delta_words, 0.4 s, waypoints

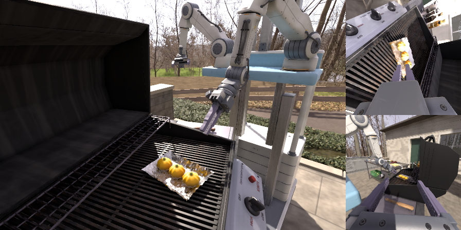R 42 92 1054, -6 7 -100, -99 7 7, 80. L 98 258 516, -55 64 -54, -59 -75 -30, 11. Camera 379, -1 36 93, 100 4 0

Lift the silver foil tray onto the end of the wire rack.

R right 0 L left 29 down 39 near 7 tipaway 5 ccw 9 tipleft 7
